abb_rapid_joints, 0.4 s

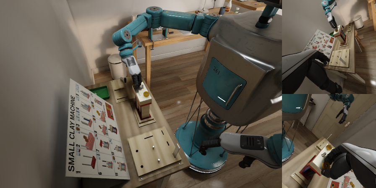R joints 103 46 -95 87 124 -66 -57, 514 -169 197, -1 0 -100, -2 100 0, 23, tips 15 26 124, 24 64 126, 6 64 125. L joints 81 85 -57 129 99 -66 -1, 400 281 252, 1 0 -100, -69 72 0, 84, tips 15 3 124, 21 -96 125, 4 -96 125. Torso joints 283. Base. Camera 658 339 667, -22 -65 -72, -94 35 -3
T_ROB_R: MoveAbsJ [103.2,45.6,-95.3,87.0,123.9,-65.8,-56.7], vmax, fine, tool0;
T_ROB_R: g_MoveTo 23.0;
T_ROB_R: Set_thumb [15.4,25.9,124.5];
T_ROB_R: Set_index [24.3,63.7,126.0];
T_ROB_R: Set_middle [5.7,64.0,125.3];
T_ROB_L: MoveAbsJ [80.9,84.6,-57.1,129.3,99.1,-65.8,-1.2], vmax, fine, tool0;
T_ROB_L: g_MoveTo 84.1;
T_ROB_L: Set_thumb [14.7,3.0,124.0];
T_ROB_L: Set_index [21.4,-96.2,125.5];
T_ROB_L: Set_middle [4.0,-96.1,124.9];
Set_torso [283.0];
Set_base [0.0,0.0,0.0];

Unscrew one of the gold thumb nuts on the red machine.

T_ROB_R: MoveAbsJ [112.2,51.1,-105.1,101.3,110.2,-49.4,-21.2], vmax, fine, tool0;
T_ROB_R: g_MoveTo 38.5;
T_ROB_R: Set_thumb [15.4,18.7,124.5];
T_ROB_R: Set_index [24.3,73.2,126.0];
T_ROB_R: Set_middle [5.7,72.8,125.3];
T_ROB_L: MoveAbsJ [80.8,84.6,-57.1,129.2,99.2,-65.6,-1.4], vmax, fine, tool0;
T_ROB_L: g_MoveTo 84.7;
T_ROB_L: Set_thumb [14.8,3.0,124.0];
T_ROB_L: Set_index [21.4,-96.0,125.5];
T_ROB_L: Set_middle [4.0,-96.3,124.9];
Set_base [-0.1,0.1,0.0];
